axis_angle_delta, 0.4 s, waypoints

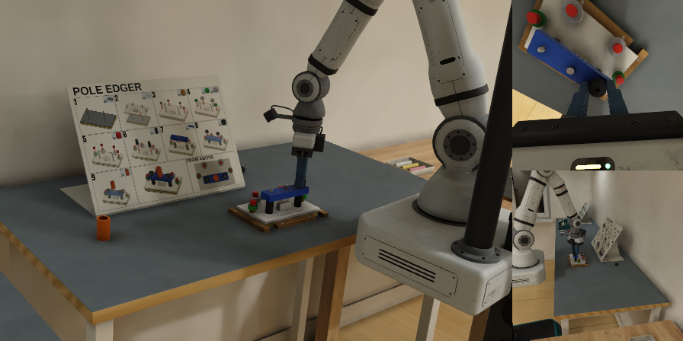R 391 111 88, 0 0 -100, 59 -81 0, 26. Base. Camera -563 1262 614, 65 -68 -33, -70 -71 8

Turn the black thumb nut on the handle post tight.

position: 0.0 0.0 0.1; rotation: 0.00 0.00 1.00 33.3; gripper: 3.3
base: 0.0 0.0 0.0
